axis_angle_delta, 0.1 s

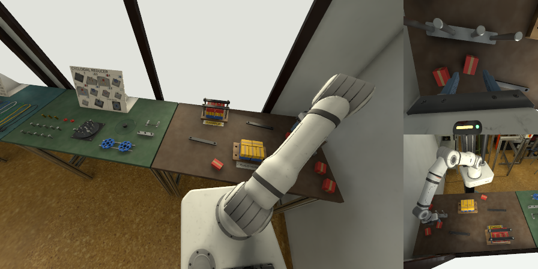R 472 -495 102, 1 7 -100, 5 100 7, 56. Base. Camera -2 143 742, 61 -5 -79, -9 -100 0

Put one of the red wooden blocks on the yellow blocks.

position: 1.6 -6.0 -2.0; rotation: -0.64 0.06 0.77 3.9
